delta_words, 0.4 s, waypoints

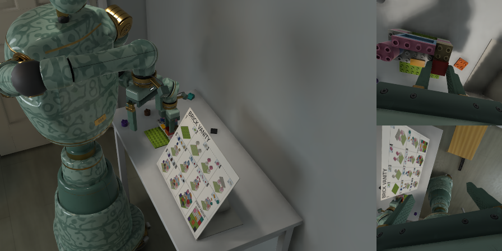R -111 790 1004, 0 100 0, -56 0 -83, 110. L -64 1218 1467, 0 100 0, 46 0 -89, 31. Base. Camera 1302, 1 63 77, 100 -2 0

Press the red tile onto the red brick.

R right 0 L down 1 away 1 tipaway 0 close 30 B500500500
